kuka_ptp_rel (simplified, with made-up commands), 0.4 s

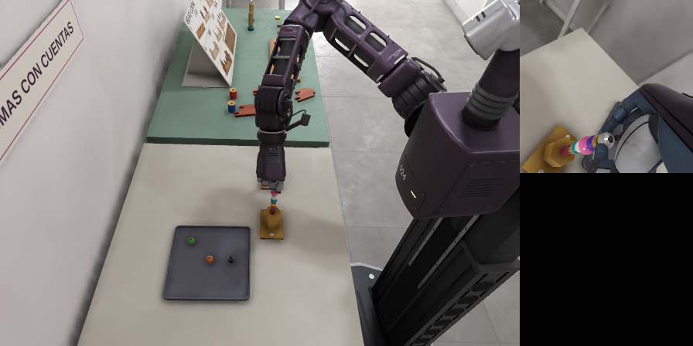R joints 125 42 -133 121 -59 37 147, 396 -81 174, 0 -14 -99, 5 99 -14, 6, tips 14 24 91, 15 47 92, 6 38 53, -8 36 47, -18 35 43. Torso joints 692. Base. Camera 501 466 832, -8 -66 -74, -100 9 3

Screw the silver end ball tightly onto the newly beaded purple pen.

PTP_REL {A1 4.06, A2 -1.63, A3 -5.20, A4 2.52, A5 -4.96, A6 -5.84, A7 12.43}
GRIP(0.0)
